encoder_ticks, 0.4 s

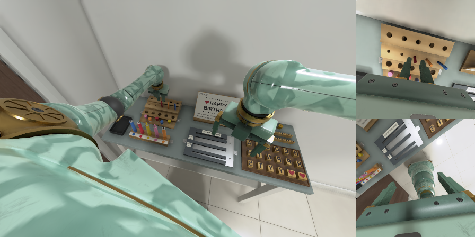R joints 100 9 -97 106 126 -99 126, 348 25 1130, 0 0 -100, 0 -100 0, 110. L joints 37 36 -16 57 64 -94 -138, 523 487 906, 16 6 -98, 36 -93 0, 22. Torso joints 458. Base. Camera 93 44 1488, 50 36 -79, 59 -81 0
3185,2150,941,3250,3477,925,3482,110,2470,2454,1865,2692,2776,978,478,22,458,0,0,2048

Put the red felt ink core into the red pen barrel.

3186,2150,941,3250,3477,925,3482,110,2472,2445,1857,2659,2759,1017,453,22,458,0,0,2048
